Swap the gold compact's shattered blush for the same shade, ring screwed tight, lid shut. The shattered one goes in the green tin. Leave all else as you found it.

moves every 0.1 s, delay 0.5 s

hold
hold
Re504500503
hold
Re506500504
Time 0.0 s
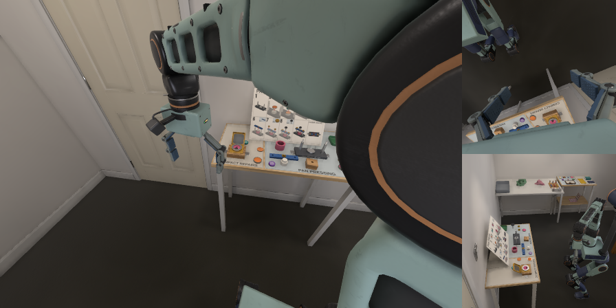C540 R474581334500600500406500535138e526507262

hold
Re506500505
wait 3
B501500500
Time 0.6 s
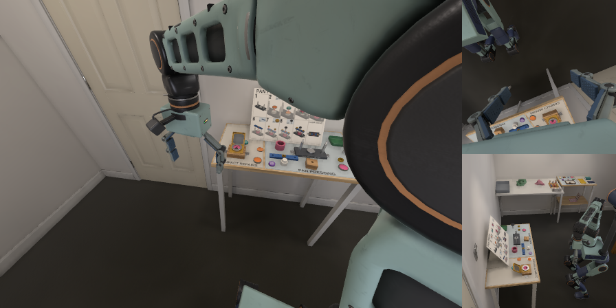C540 R474581334500600500406500535138e527507264

B508500500
B519500500
B531500500
B542500500
B551500500
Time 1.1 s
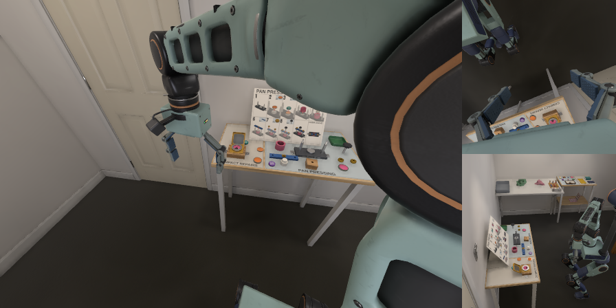C540 R474582334500600500406500535138e529507265

B558500500
B561500499
B564500499
B564500500
B561500500
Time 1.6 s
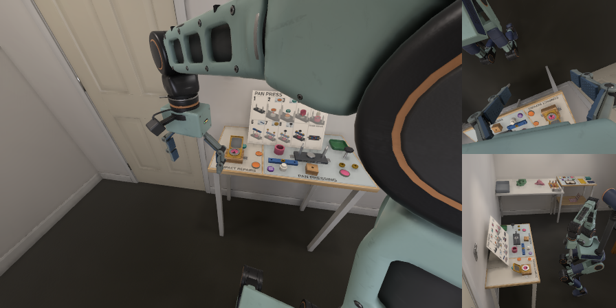C540 R474581334500600501406500535138e529507265

B557500500
B551500500
B542500500
B530500500
B519500500
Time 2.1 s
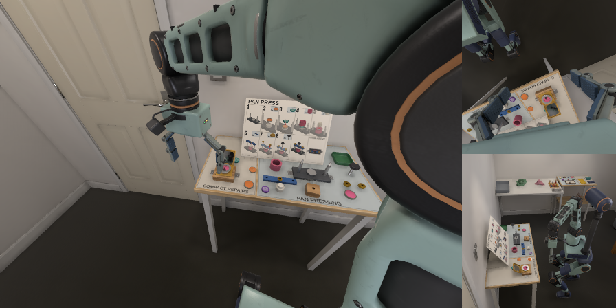C540 R474582334500600500406500535138e529507265

B508500500
hold
hold
R501502501500505500460 B501500500
R502504503500511500460
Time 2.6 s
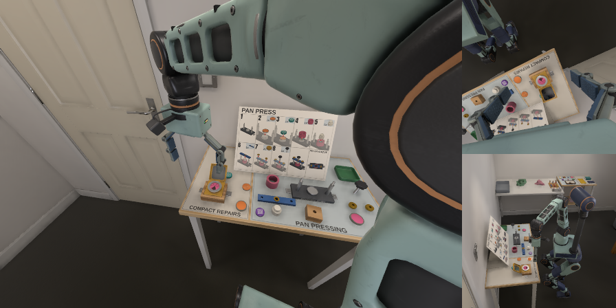C540 R474582334500600500406500535138e529507265

R503507506500520500460
R504509507500528500460
R506512509500536500460
R506514510500540500471
R506514510500541500500
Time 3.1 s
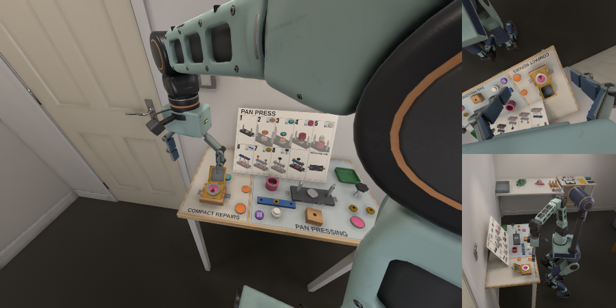C540 R474582334500600500407500538136e529507265

R506514510500542500500
R507514510500542500500
R507516509500541500500
R505522509500538500500
R504528507500534500500
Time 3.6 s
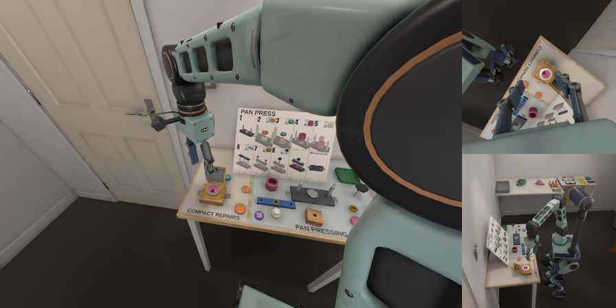C540 R477587338500600500442500582071e528508267

R503533505500526500500
R502536502500518500500
R501529501500510500500
R500520500501506500500
R499509500
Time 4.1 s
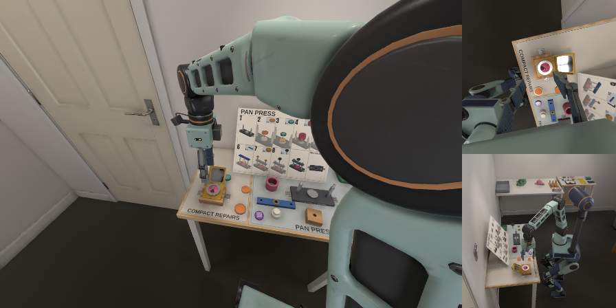C540 R480598344500600500522500597071e526510271

R500503500
hold
hold
hold
R501506503
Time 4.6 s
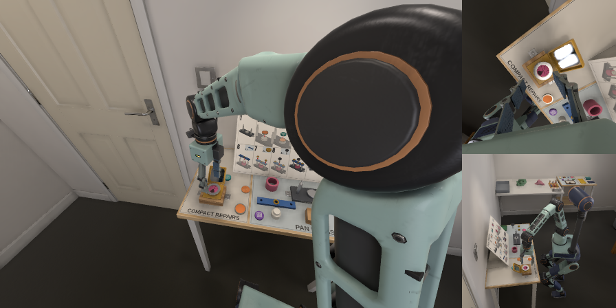C540 R481613345500600500547500589071e524511274

R501513506
R502521507
R502523508
R501519505
R500513502
R500507500500500500500
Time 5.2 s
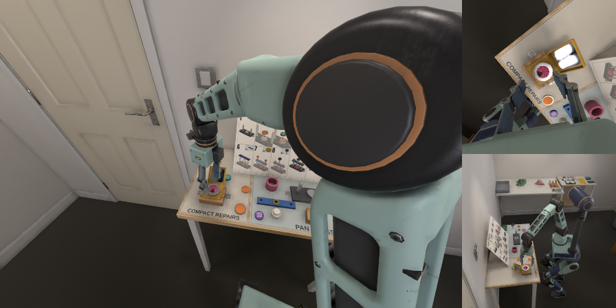C540 R481614346500600500547500588071e523512275

R500504500
hold
hold
R500500500500500500476
hold
